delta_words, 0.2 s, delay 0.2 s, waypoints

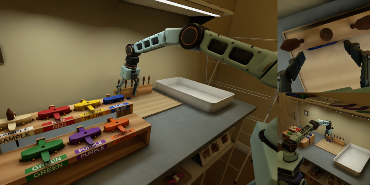R -49 360 887, -10 99 13, 79 0 61, 106. Base. Camera 409, 3 36 93, 100 -7 0

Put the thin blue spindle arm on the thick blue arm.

R left 6 down 22 tipaway 1 ccw 1 B500500500
